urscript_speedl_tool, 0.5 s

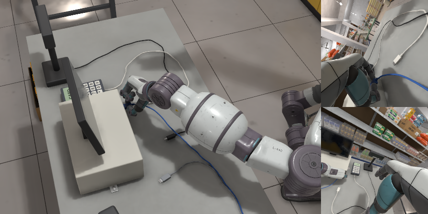R 42 784 1143, 0 100 0, -100 0 9, 119, tips 21 -14 152, 30 130 154, 6 130 155. L -126 1103 948, -52 85 -7, 33 13 -94, 3, tips 25 -41 133, 28 -73 135, 9 -56 78. Camera 1152, -1 76 65, 100 1 0

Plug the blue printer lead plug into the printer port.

speedl(in_tool([0.000, 0.000, 0.000, 0.00, 0.00, 0.00]), a=5) # right
rq_move(0) # right
set_thumb([0.000, 0.000, 0.000]) # right
set_index([0.000, 0.000, 0.000]) # right
set_middle([0.000, 0.000, 0.000]) # right
speedl(in_tool([-0.001, -0.002, 0.002, -0.01, 0.01, 0.00]), a=5) # left
rq_move(255) # left
set_thumb([-0.001, 0.016, 0.007]) # left
set_index([-0.003, -0.014, 0.009]) # left
set_middle([0.000, 0.000, 0.000]) # left
